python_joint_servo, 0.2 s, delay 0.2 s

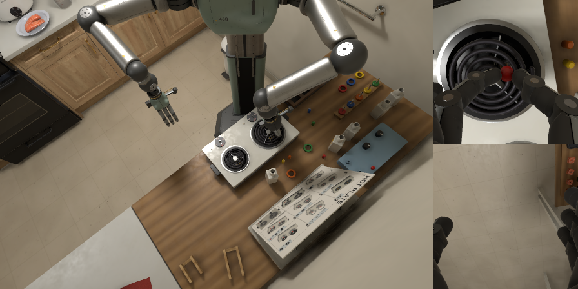R joints 94 71 -111 125 -75 -9 104, 388 -343 183, 0 0 -100, 78 62 0, 115, tips 0 -67 145, 23 66 147, 0 66 147, -23 66 147. L joints 95 25 -122 107 -73 1 16, 423 184 139, -13 20 -97, 90 44 -3, 9, tips 0 15 145, 23 -78 145, 0 -12 147, -23 -78 145. Torso joints 918. Base. Camera 964 122 1204, -38 -17 -91, -13 98 -13
right.servo_j([1.641, 1.231, -1.940, 2.178, -1.302, -0.156, 1.819])
right.gripper.move(0.115)
right.move_thumb(0.000, -0.067, 0.145)
right.move_index(0.023, 0.066, 0.147)
right.move_middle(0.000, 0.066, 0.147)
right.move_ring(-0.023, 0.066, 0.147)
left.servo_j([1.654, 0.431, -2.128, 1.870, -1.273, 0.021, 0.282])
left.gripper.move(0.009)
left.move_thumb(0.000, 0.015, 0.145)
left.move_index(0.023, -0.078, 0.145)
left.move_middle(0.000, -0.012, 0.147)
left.move_ring(-0.023, -0.078, 0.145)
torso.move(0.918)
base.move(0.000, 0.000, 0.000)

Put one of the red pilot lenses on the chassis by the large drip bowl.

right.servo_j([1.644, 1.234, -1.930, 2.184, -1.315, -0.148, 1.824])
right.move_index(0.023, 0.065, 0.147)
right.move_ring(-0.023, 0.065, 0.147)
left.servo_j([1.607, 0.155, -2.078, 1.817, -1.257, 0.077, 0.567])
left.gripper.move(0.000)
left.move_thumb(0.000, 0.010, 0.143)
left.move_middle(0.000, -0.004, 0.144)
left.move_ring(-0.023, -0.077, 0.145)
torso.move(0.914)
base.move(0.000, 0.000, -0.001)
